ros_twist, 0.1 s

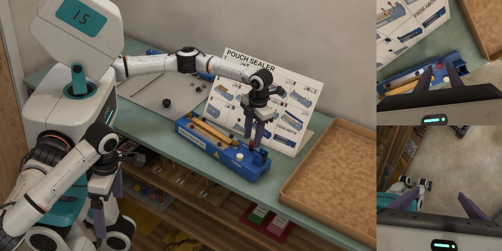R 261 -340 265, 0 0 -100, 0 -100 0, 128. L 607 217 112, 0 0 -100, 65 -76 0, 46. Base. Camera 581 -1134 1250, -12 77 -63, 98 18 3

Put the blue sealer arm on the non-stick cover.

right_twist: {linear: {x: 0.000, y: 0.000, z: 0.000}, angular: {x: 0.00, y: 0.00, z: 0.00}}
right_gripper: {position: 0.128}
left_twist: {linear: {x: -0.100, y: 0.094, z: 0.101}, angular: {x: 0.00, y: 0.00, z: 0.51}}
left_gripper: {position: 0.046}
cmd_vel: {linear: {x: 0.000, y: 0.000}, angular: {z: 0.00}}
